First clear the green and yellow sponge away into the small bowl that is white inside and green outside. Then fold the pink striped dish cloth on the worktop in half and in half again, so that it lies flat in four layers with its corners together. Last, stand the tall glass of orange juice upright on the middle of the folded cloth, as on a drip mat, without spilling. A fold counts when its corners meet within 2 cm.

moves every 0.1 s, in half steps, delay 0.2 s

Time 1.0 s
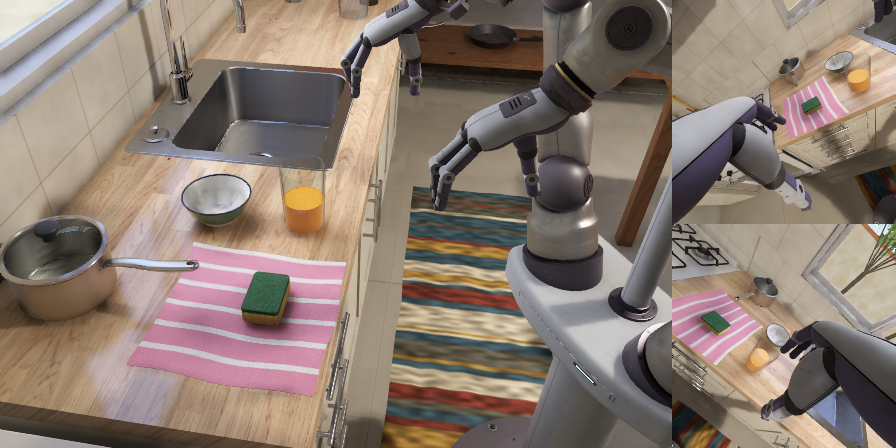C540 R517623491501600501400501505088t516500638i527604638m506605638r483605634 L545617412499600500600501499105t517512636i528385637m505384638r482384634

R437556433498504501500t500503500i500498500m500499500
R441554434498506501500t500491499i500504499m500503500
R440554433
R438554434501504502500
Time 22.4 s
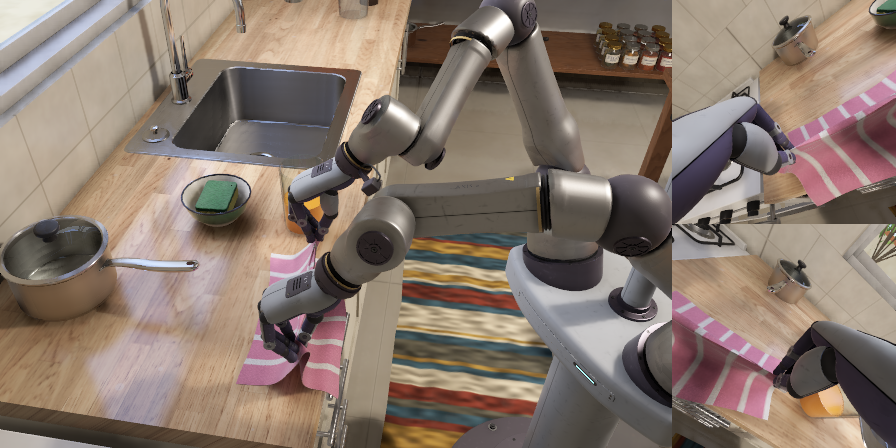C540 R491672458499600500401499513000t516543637i523556638m506554638r488553634 L483671396500600500600500497000t517459637i523444638m505448637r488448634

R573440490500506497500 L557440490502498499500
R569442491500506497500 L556444492502496499500
R563448491500506497500 L551448488
R549466492 L539466490
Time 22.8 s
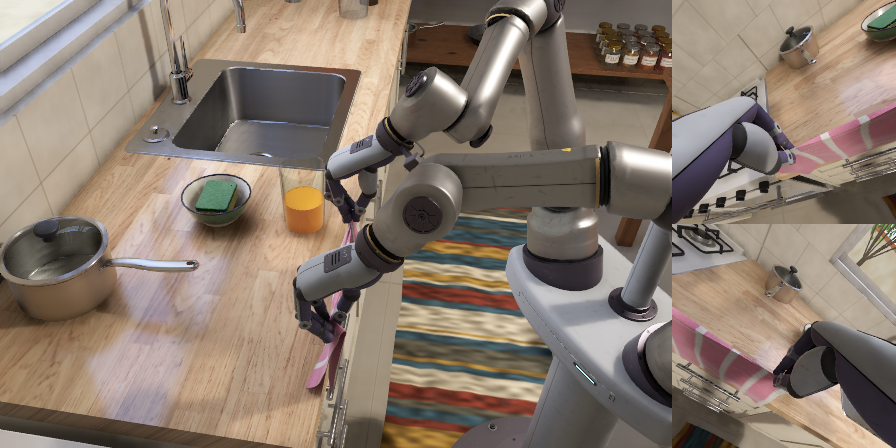C540 R505661455500600500402500518000t516543637i523556638m505554638r488553634 L495659394500600500600500498000t517459637i523444638m505448637r488448634

R529494497502504499500 L521492497500500500500
R504526502 L500526500498500501500
R483554504 L483554502500500503500
R464568507500500500500 L466570506500500506500
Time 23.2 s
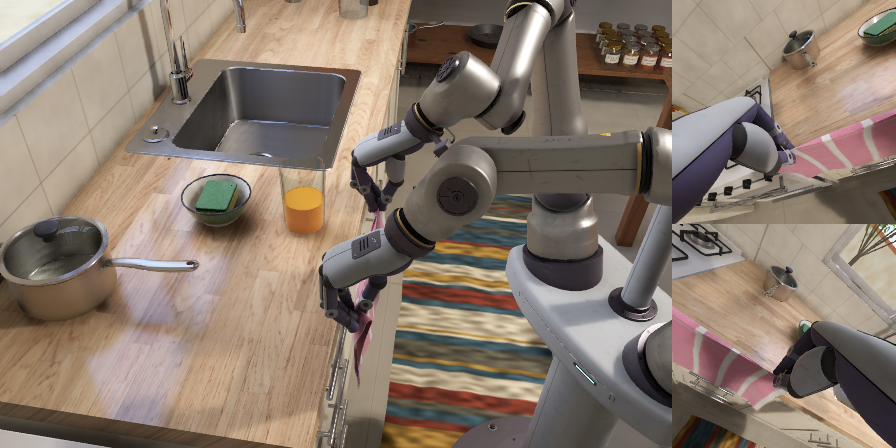C540 R513657454500600500402500521000t516543637i523556638m506554638r488553634 L501656393499600500600501499000t517459637i523444638m505448637r488448634

R451568510 L454568508499500508500
R441562514 L444562511501500510500
R429554516 L432554513500500513500
R425546517 L428548514499498514500
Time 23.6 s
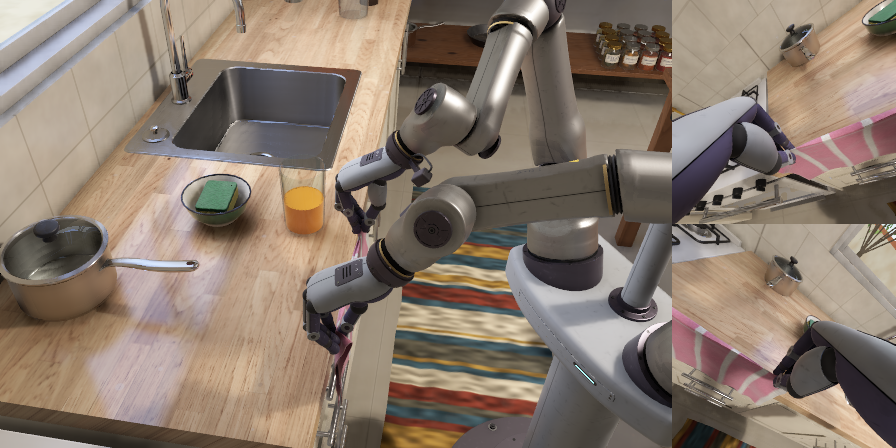C540 R504671456501600500402500521000t516543637i523556638m506554638r488553634 L492670395494600500600506499000t517458637i523444638m506448637r488448634

R422544517 L426544516499498514500
R424542515 L428542514502500514500
R426540516 L429540513502500514500
R429538516 L431538512500500513500
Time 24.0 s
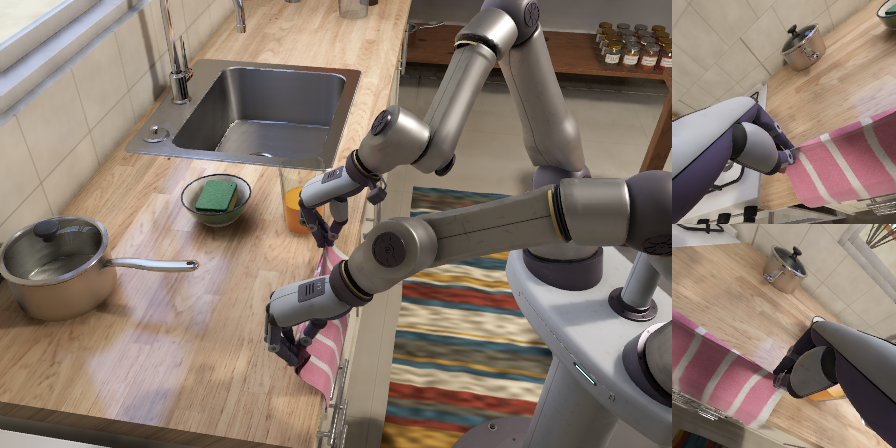C540 R490680459501600500402501521000t516543637i523556638m506554638r488553634 L478678398486599499599514500000t517458637i523444638m505448637r488448634

R429538516 L431538514500500513500
R438534514 L438534511500500513500
R448528513 L447528509499500511500
R465518509 L464516504499500508500
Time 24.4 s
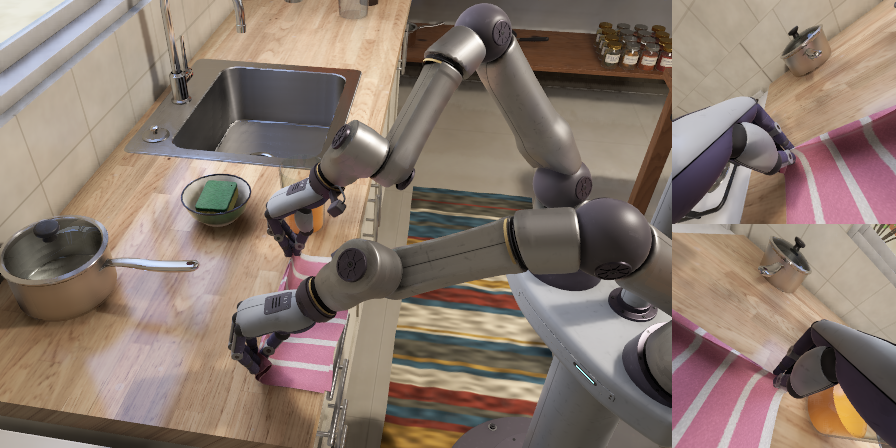C540 R475688462501600500402501521000t516543637i523556638m506554638r488553634 L464687401477597500597523500000t517458637i523444638m505448637r488448634

R483510504 L481508503
hold
R498500501
L499500498
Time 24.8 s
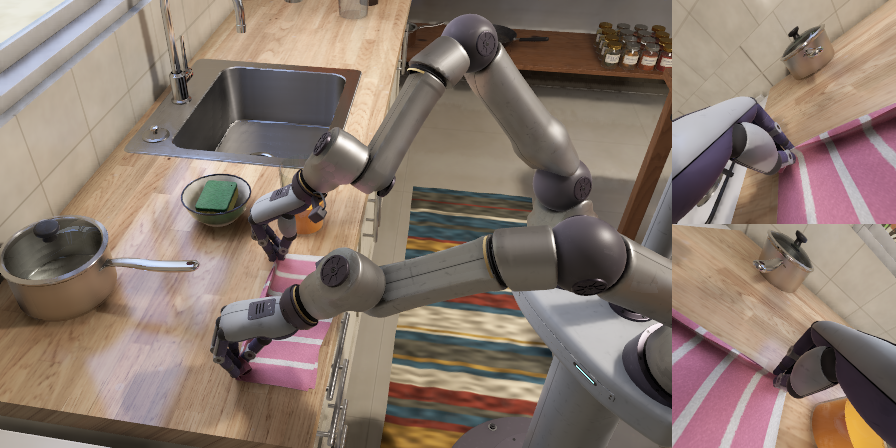C540 R469691464501600500402500521000t516543637i523556638m505554638r488553634 L457690402473596500596527500000t517458637i523444638m506448637r488448634

R491500502t504531485i498481491m500492495r500502501 L492500499t503468485i498519491m500505496r500497500
R481498506t502511495i500499499m500506499r499508500 L480498501t501488494i500502498m500493499r499489501
R474494506t500486500i502516501m500522501r498525501 L473494505t500512499i502484501m500473504r498477502
R471488506t500478500i502525500m500525500r498527500 L470488505t499522500i502476500m500471502r498478500
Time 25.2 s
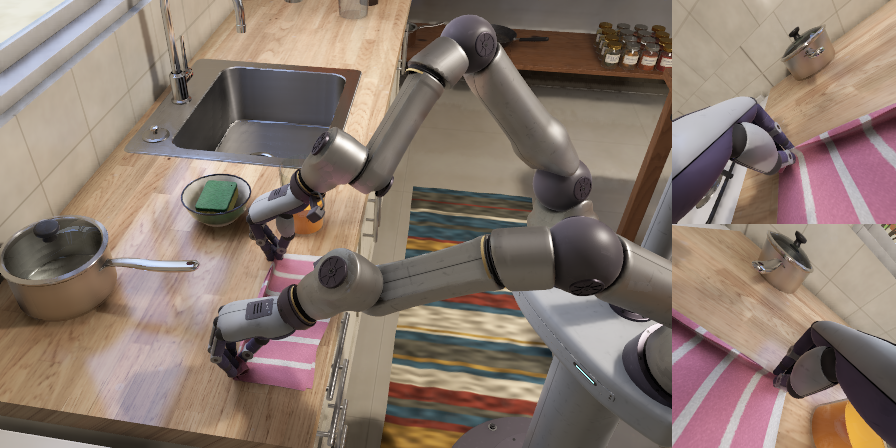C540 R467691464500600500402500521000t516543637i523557638m506555638r488555634 L455690403473596500596527500000t517458637i523443639m506447636r488444634

R477474504t500472501i502525499m500521500 L475472505t499527501i502475499m500477501
R489448502t500485500i501514498m500511499r499509499 L487448506t499515501i501486499r499492498
R499436498500494500500t500495500i500504499m500504500 L501438504497506500500t500505500m500498499r499493499
R502442496501486502500t500501500 L513442502493514498500t500499500
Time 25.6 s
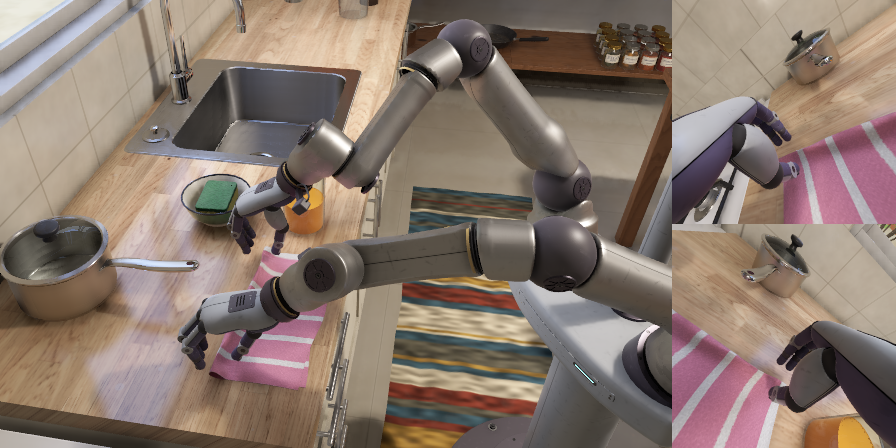C540 R463686465501600500402500521043t517522637i525581638m506580638r486581634 L451685403473596500596527500043t517478637i525419638m505418638r486423634

R502456493501476502500 L523458502490520498500i500501500
R505472490503470500500 L529472504487526498500
R505484490503466500500 L533486501487530498500
R507486489501464502500 L533488501487532498500
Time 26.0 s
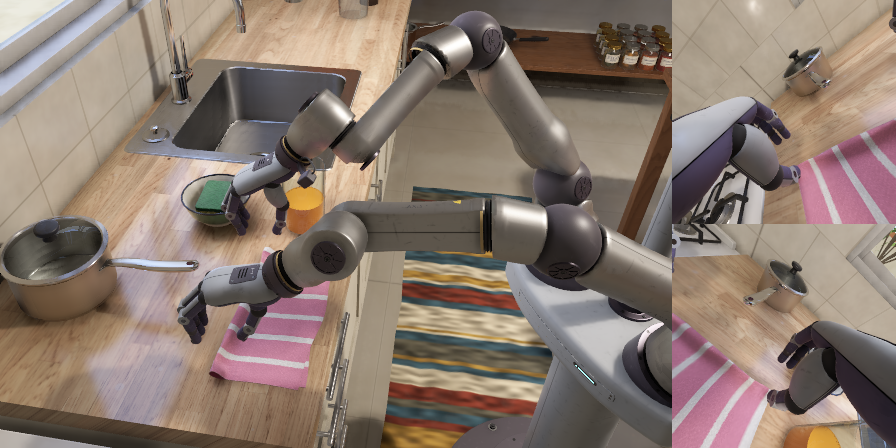C540 R463675464500600501400500508046t517520637i525582638m506583638r485583634 L454674404473596498596526487045t517479637i525418638m505418638r485417634

R505488490501466502500 L533488501486532496500
R505488490503466500500 L534490503486532496500
R505488490504464502500 L535488501486532496500
R507488489503464500500 L535490501488532495500
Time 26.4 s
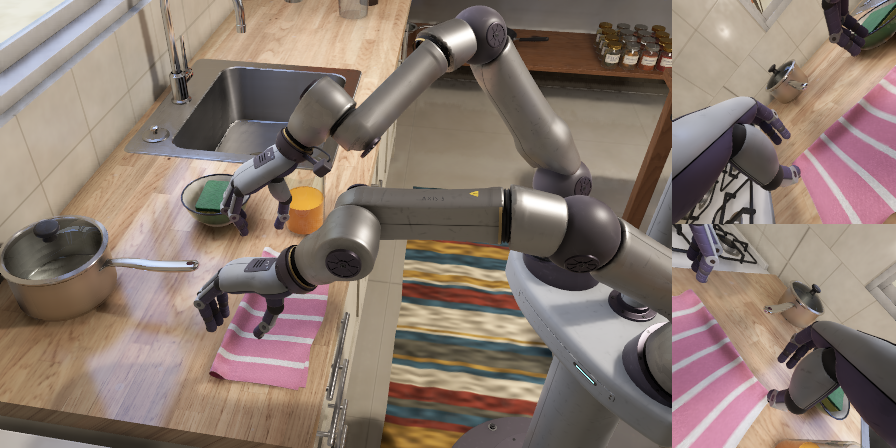C540 R464672462498600503402499481046t517521637i525582638m505583638r485583634 L461671404474596494590522462044t517479637i525418638m505418638r485417634

R507488489503464500500 L534488503486532496500
R507488489503464500500 L533490501486532496500
R507488489503464500500 L534488503487532498500
R505488490503464500500 L534490503487532498500
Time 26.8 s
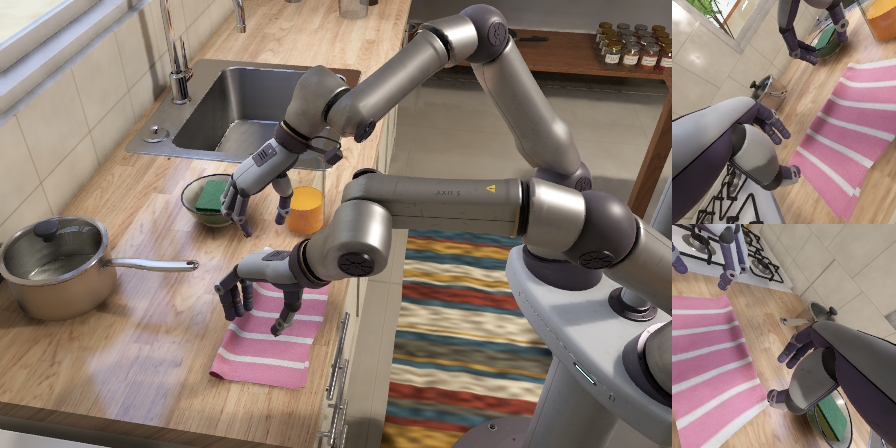C540 R465669460496600505410499456046t517521637i525582638m506582638r485583634 L469669404475596490579514440044t517479637i525418638m506418638r485417634

R505488490503464500500 L535490501486532496500
R505490490503466500500 L533490501488530495500
R505490490501472502500 L527490501489526496500
R503492495501478502500 L520494502492520497500
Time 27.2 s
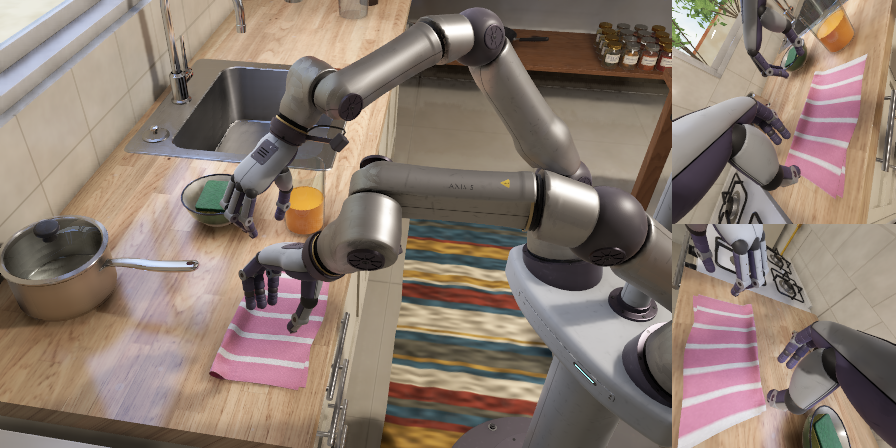C540 R466666458495600505425500433046t517521637i525582638m505582638r485583634 L476666405474595486562506422044t517479637i525418638m506418638r485417634

R503496497501486502500 L514496501496512498500
hold
hold
hold
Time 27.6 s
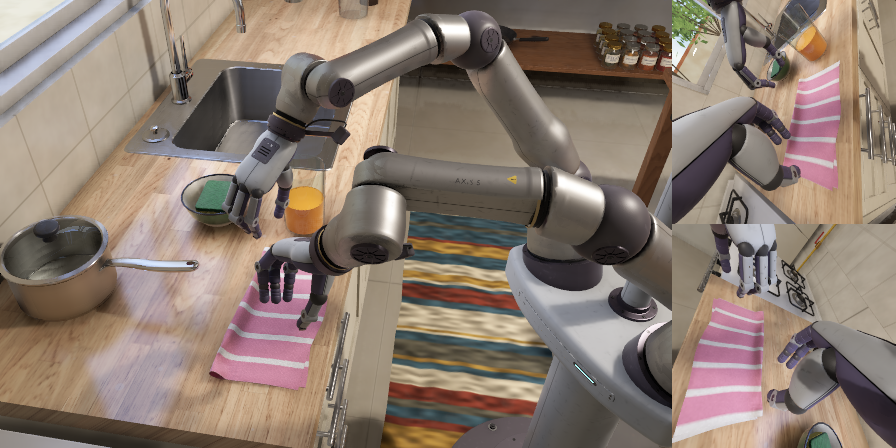C540 R467665456492600506436500423046t517521637i525582638m506582638r485583634 L480665405473595484551500414044t517479637i525418638m506418638r485417634

R498506494500494500500 L502506509500506500500
R495512485500488500500 L504512517501514502500
R492522475500482500500 L508520528501524504500
R490528469500478503500 L511526535501532504500
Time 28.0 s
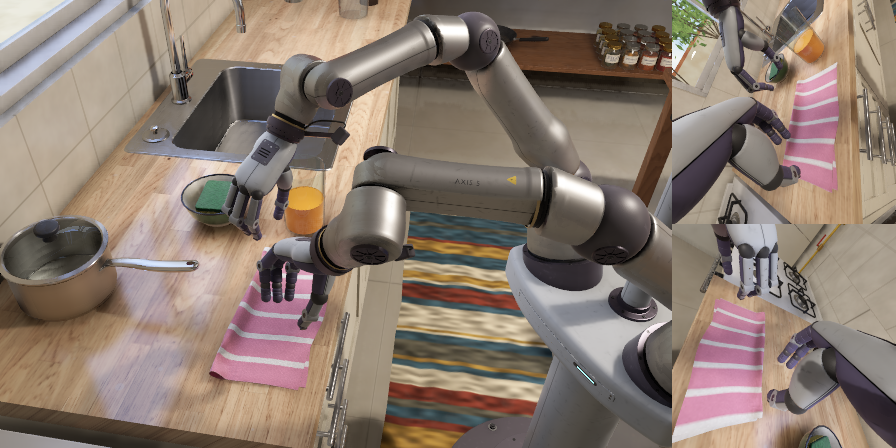C540 R466666455492600505438500421046t517521637i525582638m506582638r485583634 L481666406472595485548501412044t517479637i525418638m505418638r485417634

R487532466500474503500 L511528541501534504500
R489532465500472503500 L511528541502536506500
R489534465500474503500 L511530541502536506500
R487532464500474503500 L511530541501536504500
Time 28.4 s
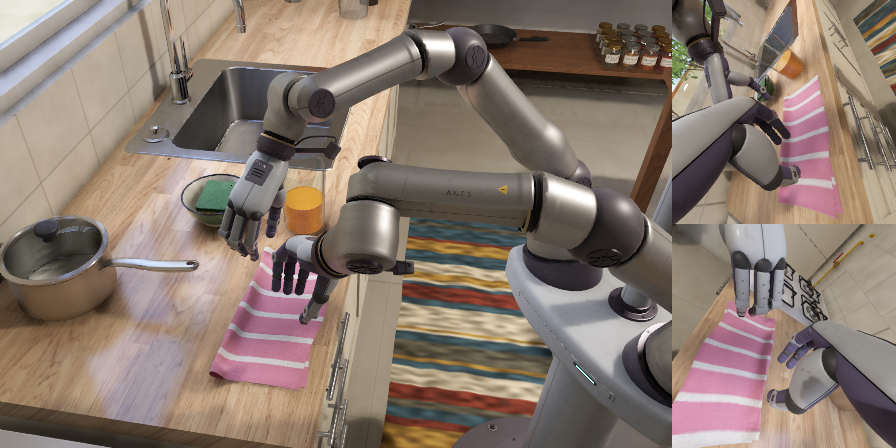C540 R464673448490599504455499411046t517521637i525582638m506582638r485583634 L483672415465594495523503403044t517479637i525418638m505418638r485417634

R489532465500472503500 L511528543501536504500
R490532467498474501500 L511530541502536506500
R491534471500478500500 L509530535501530504500
R493536477501482502500 L506534526501524502500
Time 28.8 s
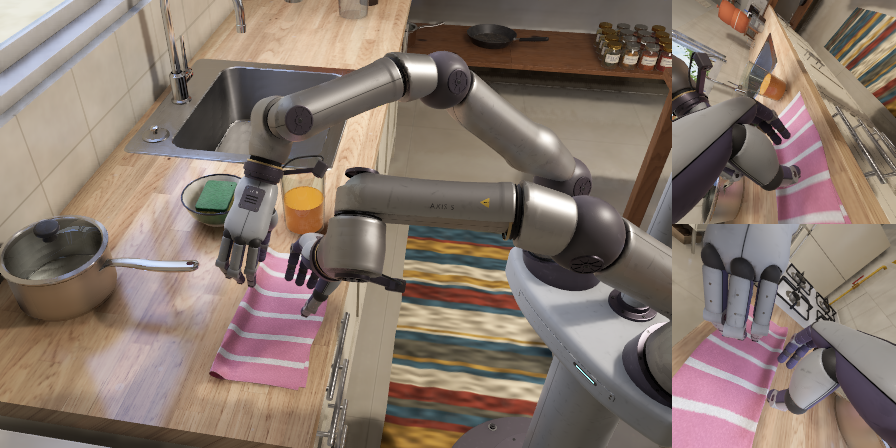C540 R461680440487599501474498403046t517521637i525582638m506582638r485583634 L485679425461592505495504400044t517479637i525418638m505418638r485417634

R494544487500488503500 L506544519501516502500
R496552493 L504552507
R499544496500498500500 L501542502500502500500
R499526498 L500528500
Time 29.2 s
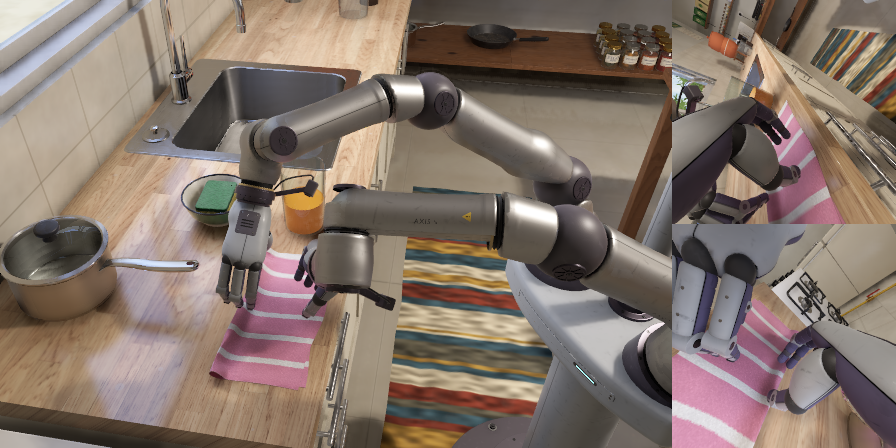C540 R459690437486599501483498401046t517521637i525582638m506582638r485583634 L486688430461591510483504402044t517479637i525418638m506418638r485417634

R500512500
hold
R500506500
hold
L500504500i500499500
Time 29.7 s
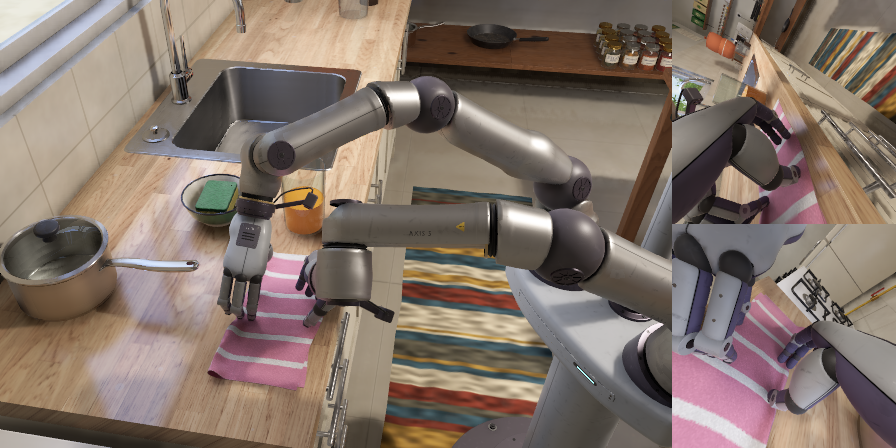C540 R459693436486599501484499401045t517521637i525582638m505582638r485583634 L486691430461591511482504402044t517479637i525418638m505418638r485417634

hold
L499506498
hold
R500508500 L497508500
Rt500499501i500499501
hold
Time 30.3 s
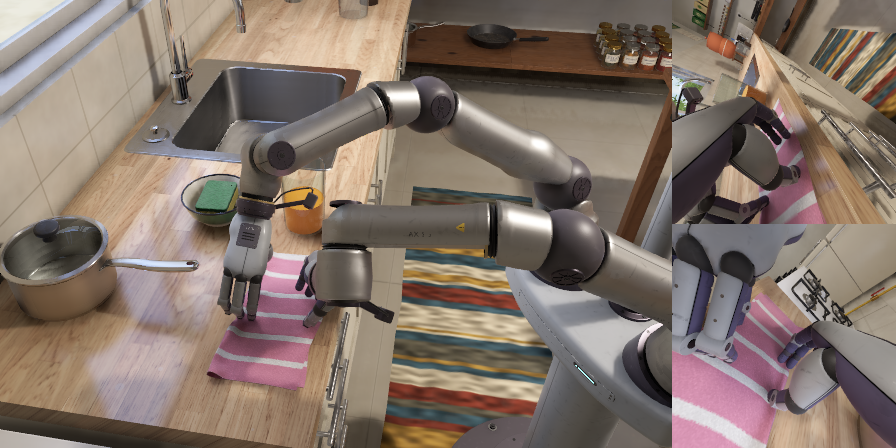C540 R459693436486599501484499401045t517521637i525582638m506582638r485583634 L486691430461591511482504402044t517479637i525418638m505418638r485417634

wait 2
Rt500499500
Ri500500499 Lt500501501i500499501
Rt500503500i499494499m500497500r500497500 Lt500498500i500501500m500502500r500503500
Rt500506500i499492500m500495500r500495500 Lt500495500i500504500m500505500r500505500
Ri500495500m500495500 Li500505500
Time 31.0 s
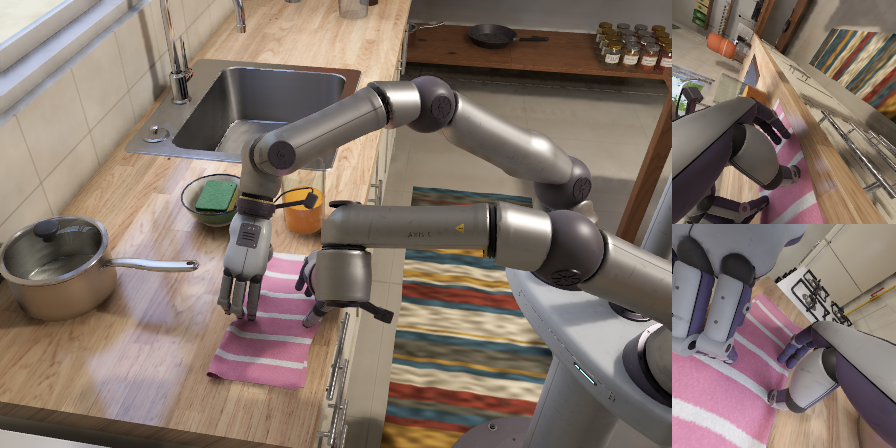C540 R459693436486599501484498401044t516521637i525581638m505582638r485582634 L486691430461591511482505402044t516479637i525418638m505418638r485417634

R500508500499500498500t500506500i499495500m500495500r500495500 Lt500495500m500505500r500505500
Rt501506500i499493500m500495500r500495500 Lt500496500i500505500m500505500r500505500
Rt501506500m500495500r500495500 Lt500496500i500505500r500505500
Rt501506500i499494500m500495500r500495500 Lt500496500i500505500m500505500r500505500
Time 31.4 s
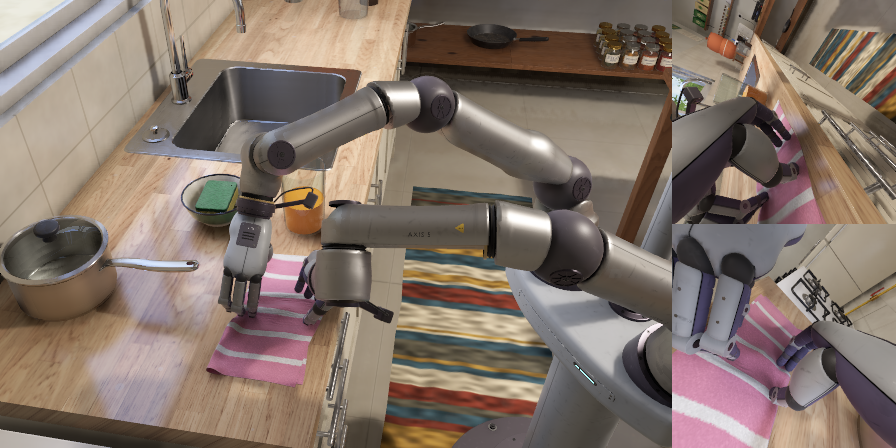C540 R459693437486599501484498401032t516526637i524573638m506575638r486576634 L486691430461591511482505402034t516474637i525421638m506424638r486424634

Rt501506500i499493500m500495500r500495500 Lt500496500i500505500m500505500r500505500
Rt501506500i499493500m500495500r500495500 Lt500496500i499505500r500505500
Rt501506500i499493500m500495500r500495500 Lt500496500i499506500m500505500r500505500
Rt501506500i499493500m500495500r500495500 Lt500496500i499506500m500505500r500505500
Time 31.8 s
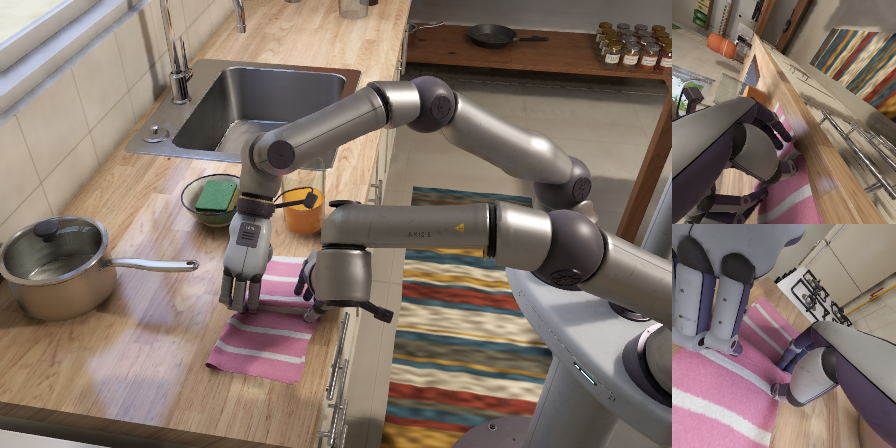C540 R459693436486599500484498401018t516533637i524565639m506569638r487569634 L486691430461591512482505402024t516469637i525426638m505430638r487430634

R500510500t501506500i499493500m500495500r500495500 Lt500496500i499506500r500505500
Rt500507499i499493499m500495500r500495500 Lt500496500i499506500m500505500r500505500
Rt500507499i499493498m500495500r500495500 Lt500495500i499506500m500505500r500505500
Rt500507499m500495500r500495500 Lt500495500i500501500r500505500
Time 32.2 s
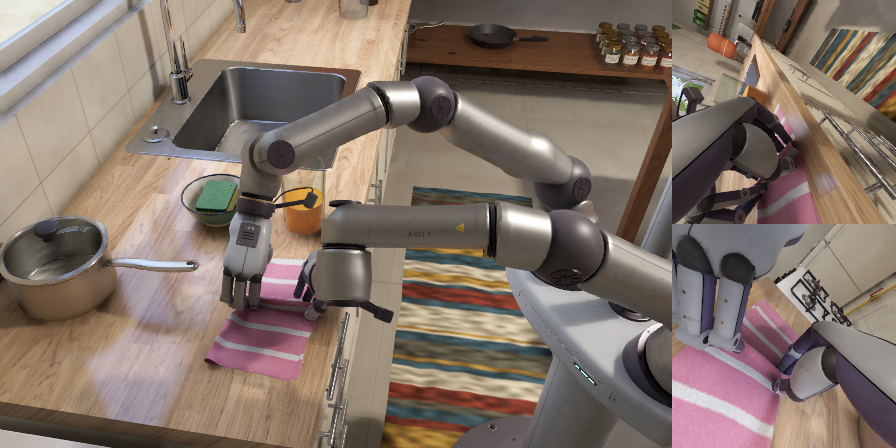C540 R459693436486599500484498401006t516539637i523558639m505563638r487563634 L486691430461591511482505402014t516464637i524432638m506436638r487436634

Rt501505500i500498500m500494500r500495500 Lt500495500m500505500r500505500
Rt501502499m500494499r500495500 Lt500495500m500505500r500505500
Rm500493499r500495500 Lt500495500m500505500r500505500
Rt501511497i499494498m500496498r500495500 Lt500495500m500505500r500505500
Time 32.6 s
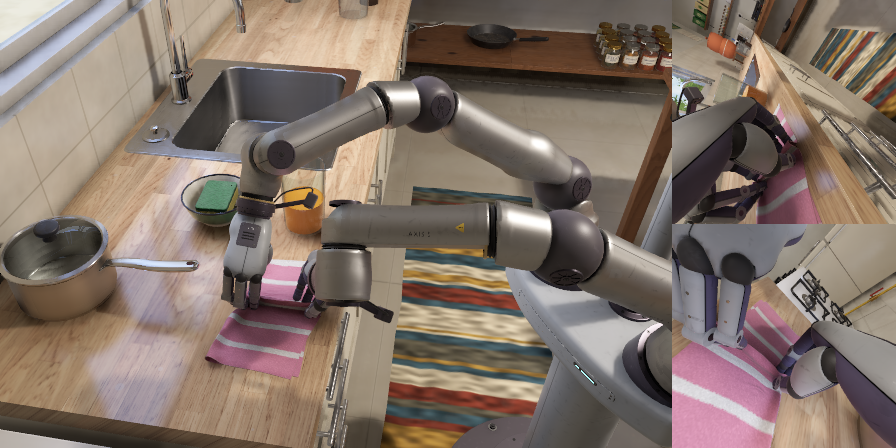C540 R459693436486599500484498401002t516540638i523557639m505559639r488557634 L486691430461591511482505402005t517459637i524433638m505442638r488442634

Rt503524492i499487495m500493496 Lt500494500m500506500
Rt504536485i498480491m500490494 Lt500493499
Rt505539481i498478489m500488493 Lt500491499m500503499
Lt501483494i499508498m500507496r500499500
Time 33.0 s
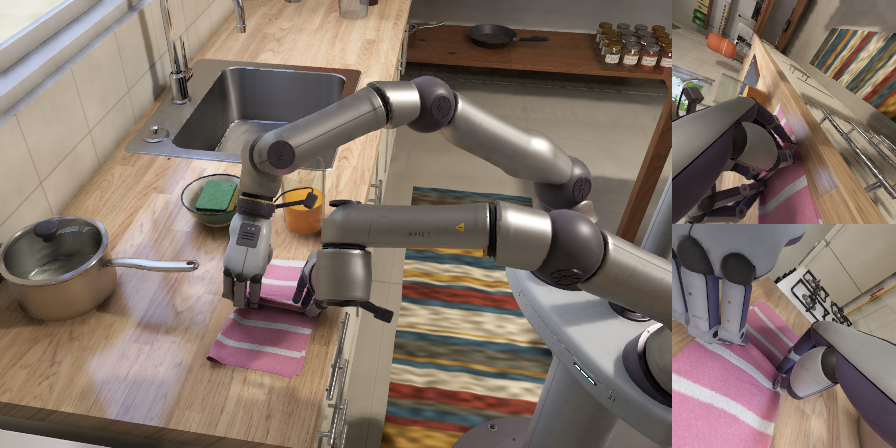C540 R459693436486599500484498401000t516540638i523556638m506558639r488553634 L486691430461591511482505402002t516458638i524433638m505444640r488447634

Lt503470488i499516495m500512494
Rt505538482 Lt505461480i498521491m500516491
Lt504463481
Lr500501500
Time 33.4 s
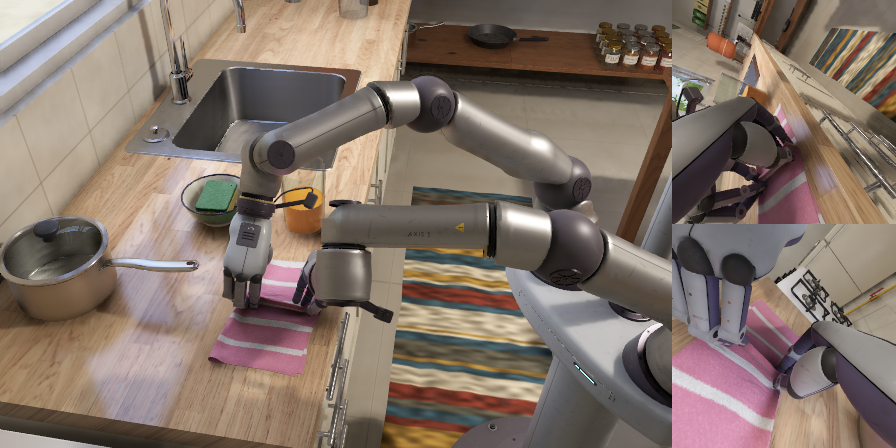C540 R459693436486599500484498401000t516541637i523557638m505558639r488552634 L486691430461591511482504402000t517454638i523437637m506442640r488446634

Li499518493
hold
hold
R500492513 L503492513500500500500
R503474529 L506474526500500503500
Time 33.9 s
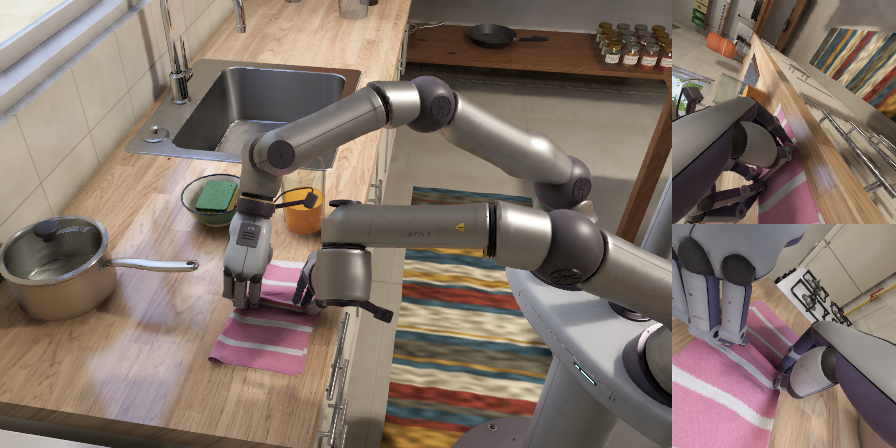C540 R459693436486599500484498401000t516542637i523557638m506559639r488552634 L486691430461591511482504402000t517453637i523438637m505442640r488447634

R506450544501500502500 L508450543500500506500
R509436553501500504500 L510436552500500506500
R510430557 L511430556500502506500
R508428556 L510430557501502507500
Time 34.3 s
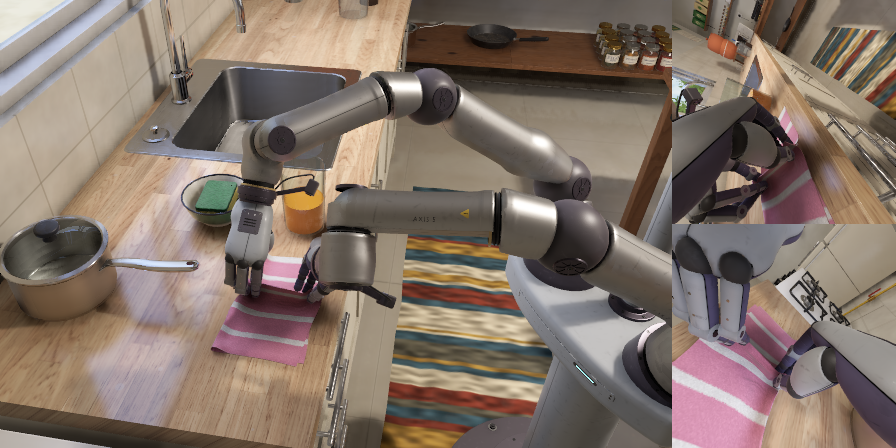C540 R460687442486599501484498401000t516542637i523557639m506558639r488552634 L487686435459591511482504402000t517453637i523438637m505442640r488447634

R508428559501500502500 L511428559
R509428560 L511428559501500504500
R508424562501500502500 L509426560501500504500
R510428557 L510428557501500504500
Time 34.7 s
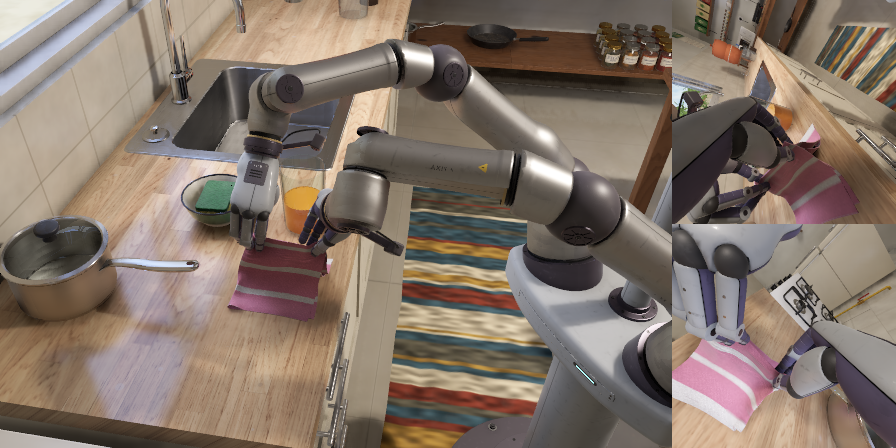C540 R463670456484599501484498401000t516542637i523557639m506558639r488552634 L489668449455589512481503402000t517453637i523438637m505442640r488447634

R508440546 L508442546501500504500
R504460526500500500500 L505460527
R498492491 L498492491
R493522461 L493522461501500502500
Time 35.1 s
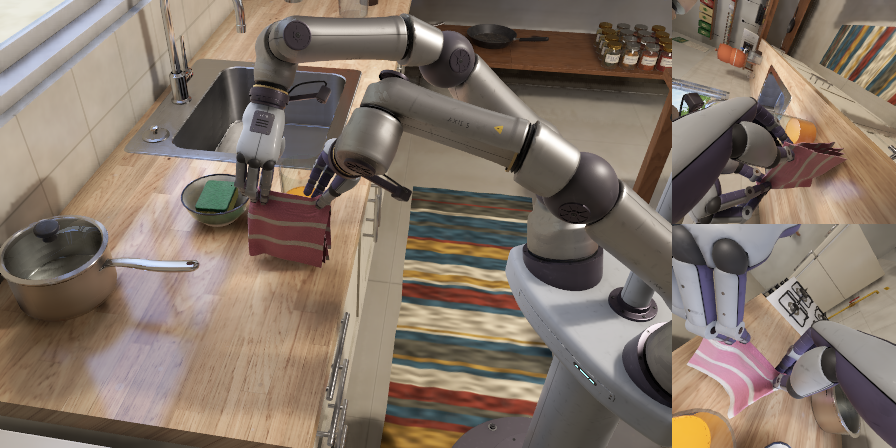C540 R465656467483599501484499401000t516542637i523557639m505558639r488552634 L491654461452587512481504402000t517453637i523438637m506442640r488447634

R489544438 L489542435
R490548430 L490548430
R489552428 L489552428
R489552435 L491552434
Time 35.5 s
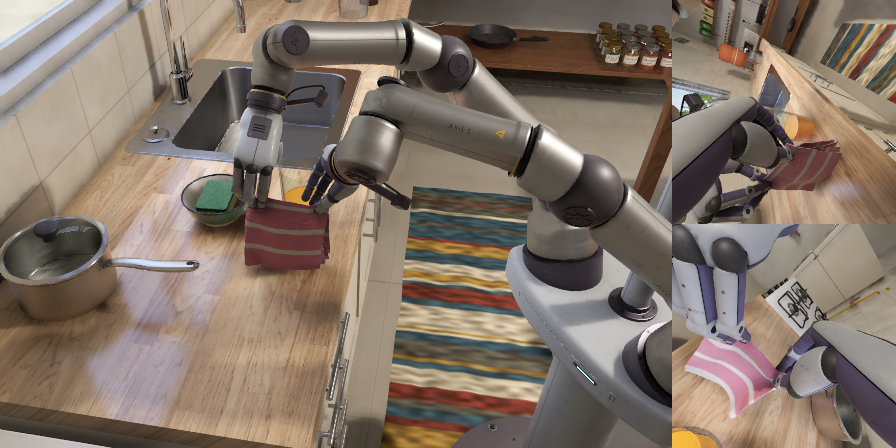C540 R463661458483599501484499401000t516542637i523557639m506558639r488552634 L490659451452587513481504402000t517453637i523438637m505442640r488447634

R491554437 L491554437
R491552440 L491552440
R491554440 L491552440
R490554443 L492554441
